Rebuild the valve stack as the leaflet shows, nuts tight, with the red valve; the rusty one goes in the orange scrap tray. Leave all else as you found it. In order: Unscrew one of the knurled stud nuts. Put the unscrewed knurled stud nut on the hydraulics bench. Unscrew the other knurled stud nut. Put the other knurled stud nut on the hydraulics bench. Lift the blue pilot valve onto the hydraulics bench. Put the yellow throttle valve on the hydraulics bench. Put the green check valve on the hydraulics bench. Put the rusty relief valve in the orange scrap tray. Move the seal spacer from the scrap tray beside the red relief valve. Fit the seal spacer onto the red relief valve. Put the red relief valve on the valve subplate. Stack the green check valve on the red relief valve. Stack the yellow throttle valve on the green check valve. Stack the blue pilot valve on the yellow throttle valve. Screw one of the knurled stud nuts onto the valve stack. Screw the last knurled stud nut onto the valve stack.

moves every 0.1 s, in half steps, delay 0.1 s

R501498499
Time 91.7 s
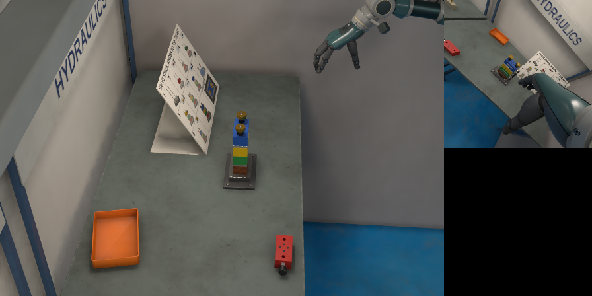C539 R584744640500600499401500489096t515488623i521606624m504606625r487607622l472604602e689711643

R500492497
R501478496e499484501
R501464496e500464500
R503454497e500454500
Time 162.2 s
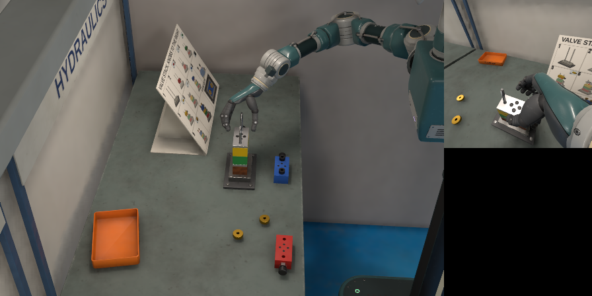C539 R512789625498582443400500504062t515508624i521585625m504585625r487586622l473588609e604746704

R503546497
R503534497
R503518497
hold
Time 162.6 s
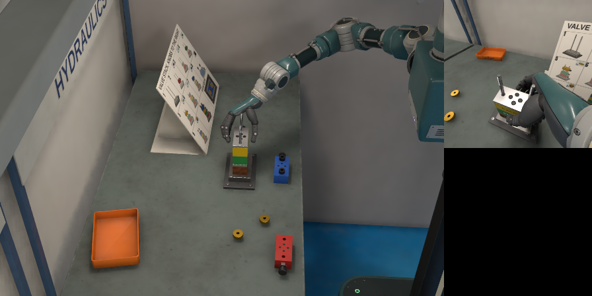C539 R512798625497582443400500504062t515508624i521585625m504585625r487586622l473588609e604751702

hold
hold
R503498500
hold
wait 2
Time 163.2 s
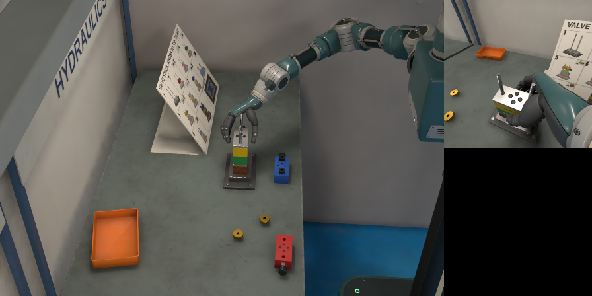C539 R512798625497582443400499504062t515508624i521585625m504585625r487586622l473588609e604751702

hold
hold
R501498496
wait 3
Rt500505500i500495500m500495500r500495500l500496500
hold
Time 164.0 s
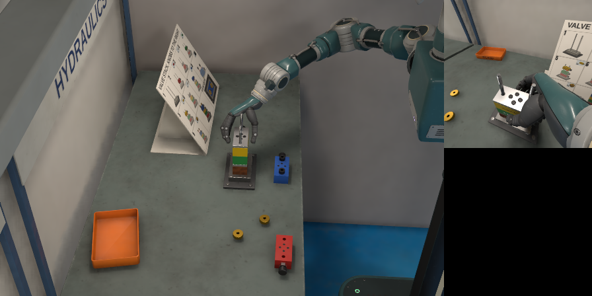C539 R512798625497582443400499504062t515508624i521585625m504585625r487585622l473587609e604751702

R503500497499500499500i500495500m500495500r500495500l500496500
Rt500504500i500495500m500495500r500495500l500497500
R503500497500500500500t500504500i500495500m500495500r500495500l500496500
Rt500504500i500495500m500495500r500495500
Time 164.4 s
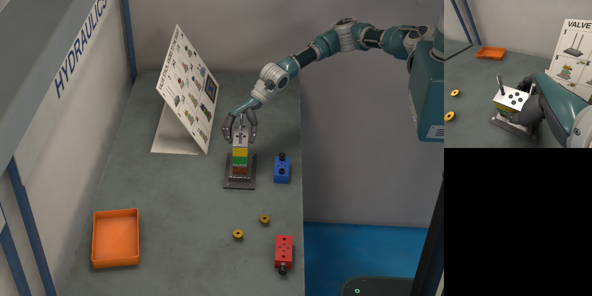C539 R512798624498582442400500504049t515514624i521578626m504578626r487578622l473582610e604751702

R503498497t500504500i500495500m500495500r500495500l499497500
Rt500504500i500499500m500494500r500495500l499497500
Rt500508499i500495499m500498499r500495500l500494500
Rt502526494i500487497m501494498r500497499l500493500
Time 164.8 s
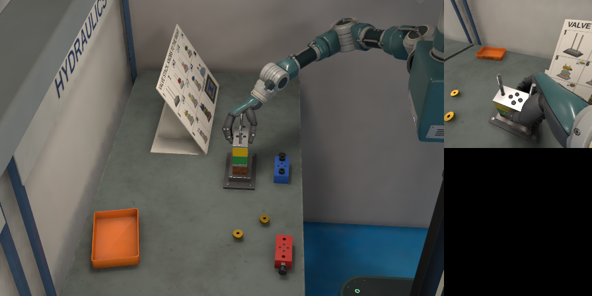C539 R512798624498582443400500504043t515517625i521575626m504574626r487573622l472576609e604751702

Rt504541485i500478494m501489496r501494498
R504496498t505545482i500476493m501487496r501493498
R501488499t505545482i499474493m500485496l500497500
R501478499i499474492m500485495
R501454499
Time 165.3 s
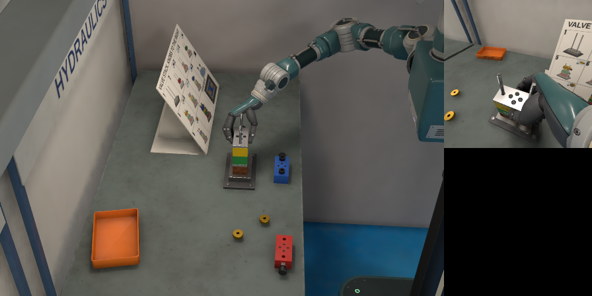C539 R512798625498582443400500504040t515519624i520574625m504574626r488573622l472572610e604751703

R503426497l501497499
R503396497
R503386497e492456509
R503384497e491454508
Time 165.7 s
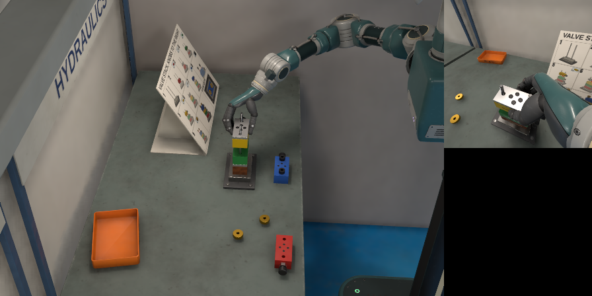C539 R512787625498582443400500504040t515519624i520574625m503573625r487573622l472571609e604747704

R504394496e489460504
R503414481e481474494
R502436459e471484485
R498466426e451498468
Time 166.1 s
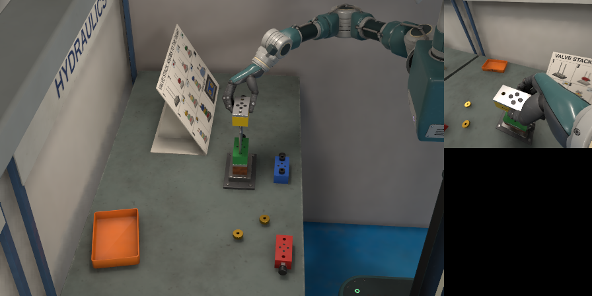C539 R513765623498582443400500504040t516519625i520574625m503573625r488572621l472571609e600739704

R498484400e441508455
R500498385e434510445
R501500384e437510442
R502518392t503545481i500474492e442520436
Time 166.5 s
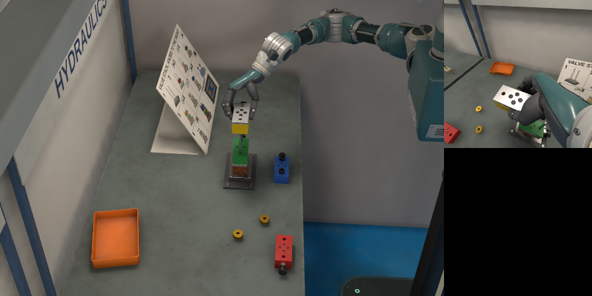C539 R512763606498582443400500504040t516519625i520574625m503573625r488572621l472570609e591740696

R500540404e454532438
R501572429e474544451
R500592452e491550465
R502606467e501556472
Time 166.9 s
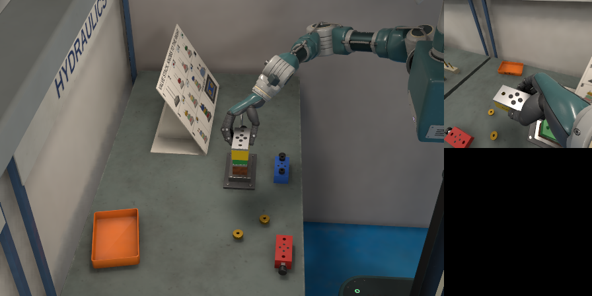C539 R511772586498582443400500504040t516519624i520574625m503573625r488572621l472571609e581746684

R501606472e505558470
R502606470e507558468
R502606470e508554467
R504602474501500501500e509552468
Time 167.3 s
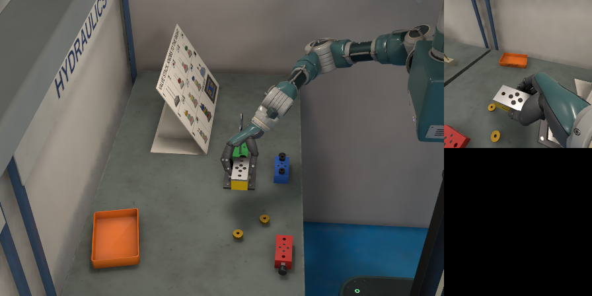C539 R511795580498582443400500504040t516519624i520574625m503573625r488572621l472571609e582758678

R503594484e512546471
R504586493e513540477
R503574497e513534479
R503556500e509524484
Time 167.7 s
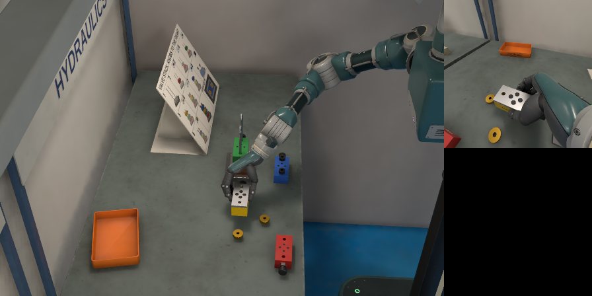C539 R511818575498582443400500504040t516519624i520574625m503573625r488572621l472571609e585770671

R503536500e505514488
R503514500e500506494
Re499500499
hold
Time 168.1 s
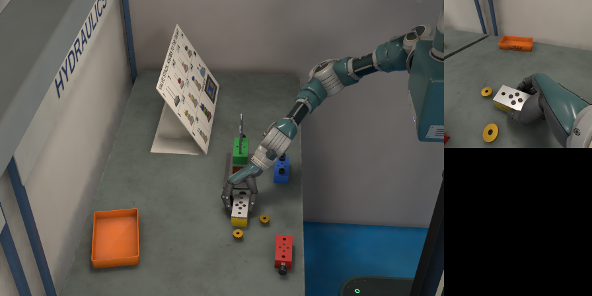C539 R511824575497582443400499504040t516519624i520574625m504573625r488572621l473570609e586772669

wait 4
R503504500t500525494i500486497m500493498r500497499l500499500
Rt499500500i500499500m500499500r500499500l499500500
Rt500499500i500501500m500501500r500501500l500501500
R504502498t500499500i500502500m500502500r500502500l500502500
Rt500499500i500502500m500502500r500503500l500503500
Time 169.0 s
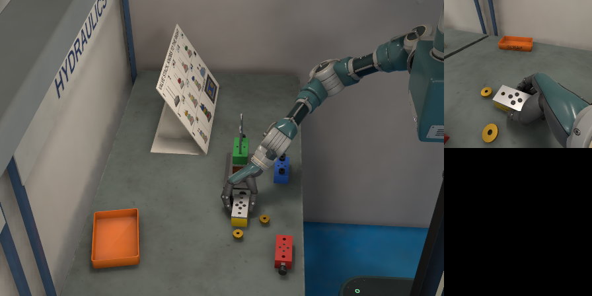C539 R511825576497582443400499504044t516516625i521576625m504575625r488573621l472571609e586772669

R503498497t499498500i500502500m500503500r500503500l500503500
R503488497t499493499i500508500m500508500r500508500l500510500
R503472497t499491499i500512500m500511500r500511500l500514500
R501450499i500508500m500507500r500508500l500511500
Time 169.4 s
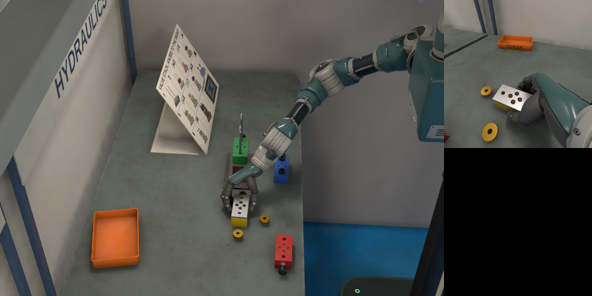C539 R511824576497582443400500504051t516514625i521579625m504579625r488578621l473576609e586772669

R501432499t500497500i500502500m500502500e484466515
R501418501t500500501i500498500e481460518
R500412506e483456522
R502402513t500501500e485452526
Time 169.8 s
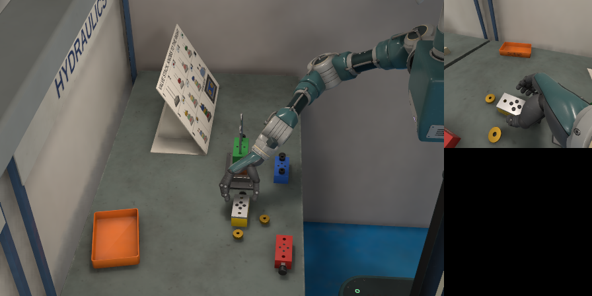C539 R511812576497582443400499504064t515507624i521587626m504586625r488585621l473588609e584766672

R502392515e486446528
R504390520e488442529
R504392522e490442529
R502398537e501446535
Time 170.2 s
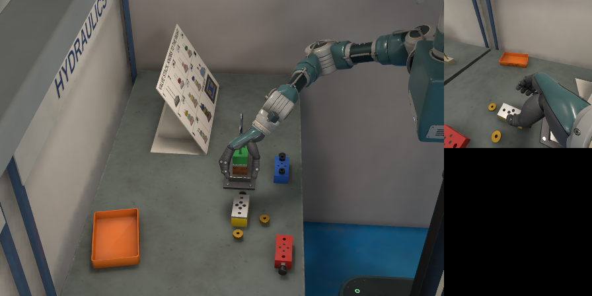C539 R511791580497582443400499504062t515508624i521586626m504585625r488585621l473588609e581756678

R502410555e514448547
R503432578e531454559
R506454596e547462568
R506466604
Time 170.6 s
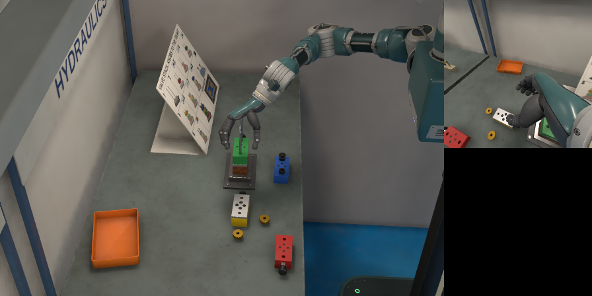C539 R511773591497582443400499504062t515508624i521586626m504585625r488585621l473588609e583746687

R505472606
R505474600
R503478593
R503498572
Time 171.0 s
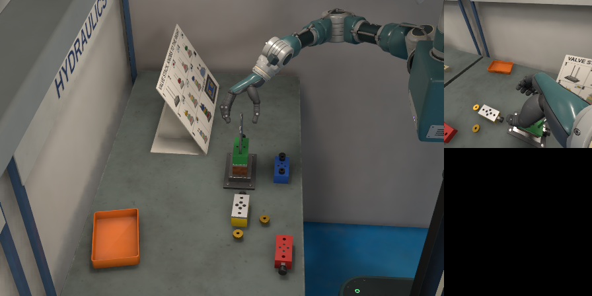C539 R512766615497582443400499504062t515508624i521586626m504585625r488585621l473588609e598739702

R503524548
R503558521
R500582506e514526502
R501596499e508530497
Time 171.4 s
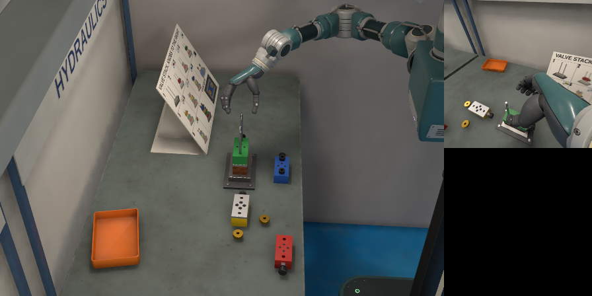C539 R512771624497582443400499504062t515508624i521586626m504585625r488585621l473588609e602740705

R503598497e507530495
R503598497
R503594497
R501578499
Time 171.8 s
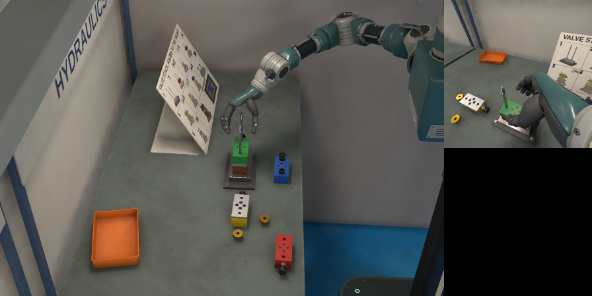C539 R512791624498582443400500504062t515508624i521586626m504585625r488585621l473588609e603747703

R501560499
R501540499
R504530498
R503516497
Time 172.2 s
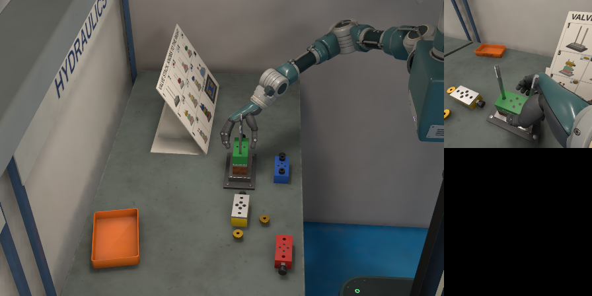C539 R512805624498582443400500504062t515508624i521586626m504585625r488585621l473588609e604753701

hold
hold
hold
hold
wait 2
